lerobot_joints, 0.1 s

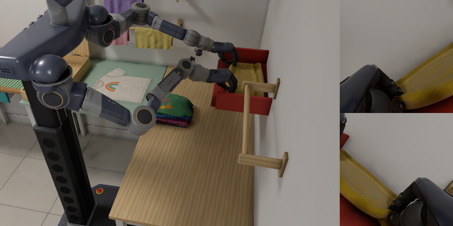R joints -12 66 -64 61 -5 -59 66, 666 161 1188, 54 12 -83, 82 17 55, 1, tips 16 36 125, 21 52 126, 5 53 127, -13 47 122, -27 49 109. L joints 65 86 -100 83 25 -20 66, 675 365 1187, 55 1 -83, -83 0 -55, 2, tips 15 -34 125, 22 -51 126, 2 -50 127, -13 -47 121, -28 -49 110. Torso joints 751. Base. Camera 599 -979 1982, -13 75 -64, 99 17 0
{"right_j1.pos": -11.8, "right_j2.pos": 66.1, "right_j3.pos": -63.7, "right_j4.pos": 60.9, "right_j5.pos": -4.7, "right_j6.pos": -58.6, "right_j7.pos": 66.1, "right_grip.pos": 1, "right_thumb_x.pos": 16.2, "right_thumb_y.pos": 35.9, "right_thumb_z.pos": 124.9, "right_index_x.pos": 21.4, "right_index_y.pos": 51.9, "right_index_z.pos": 126.1, "right_middle_x.pos": 4.5, "right_middle_y.pos": 52.6, "right_middle_z.pos": 126.8, "right_ring_x.pos": -12.6, "right_ring_y.pos": 47.3, "right_ring_z.pos": 122.0, "right_little_x.pos": -27.5, "right_little_y.pos": 48.8, "right_little_z.pos": 109.2, "left_j1.pos": 65.0, "left_j2.pos": 85.6, "left_j3.pos": -99.9, "left_j4.pos": 82.9, "left_j5.pos": 25.5, "left_j6.pos": -20.3, "left_j7.pos": 65.9, "left_grip.pos": 2, "left_thumb_x.pos": 15.2, "left_thumb_y.pos": -33.6, "left_thumb_z.pos": 124.8, "left_index_x.pos": 22.4, "left_index_y.pos": -50.9, "left_index_z.pos": 125.9, "left_middle_x.pos": 2.3, "left_middle_y.pos": -49.6, "left_middle_z.pos": 126.9, "left_ring_x.pos": -12.9, "left_ring_y.pos": -46.9, "left_ring_z.pos": 121.5, "left_little_x.pos": -28.0, "left_little_y.pos": -49.2, "left_little_z.pos": 109.5, "t1.pos": 751.3, "forward.pos": 0.0, "left.pos": 0.0, "turn_left.pos": 0.0}

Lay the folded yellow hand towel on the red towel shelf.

{"right_j1.pos": -11.9, "right_j2.pos": 65.8, "right_j3.pos": -63.5, "right_j4.pos": 61.0, "right_j5.pos": -4.1, "right_j6.pos": -59.0, "right_j7.pos": 65.6, "right_grip.pos": 0, "right_thumb_x.pos": 19.6, "right_thumb_y.pos": 72.0, "right_thumb_z.pos": 107.0, "right_index_x.pos": 18.7, "right_index_y.pos": 29.6, "right_index_z.pos": 116.0, "right_middle_x.pos": 4.9, "right_middle_y.pos": 39.9, "right_middle_z.pos": 120.0, "right_ring_x.pos": -12.5, "right_ring_y.pos": 47.5, "right_ring_z.pos": 121.8, "right_little_x.pos": -27.5, "right_little_y.pos": 49.6, "right_little_z.pos": 109.1, "left_j1.pos": 65.2, "left_j2.pos": 86.4, "left_j3.pos": -100.8, "left_j4.pos": 83.1, "left_j5.pos": 26.8, "left_j6.pos": -20.2, "left_j7.pos": 65.8, "left_grip.pos": 0, "left_thumb_x.pos": 19.1, "left_thumb_y.pos": -70.3, "left_thumb_z.pos": 107.8, "left_index_x.pos": 18.2, "left_index_y.pos": -29.1, "left_index_z.pos": 115.3, "left_middle_x.pos": 5.1, "left_middle_y.pos": -37.6, "left_middle_z.pos": 120.1, "left_ring_x.pos": -12.9, "left_ring_y.pos": -46.7, "left_ring_z.pos": 121.3, "left_little_x.pos": -27.7, "left_little_y.pos": -49.6, "left_little_z.pos": 109.5, "t1.pos": 751.2, "forward.pos": -0.1, "left.pos": 0.0, "turn_left.pos": 0.0}
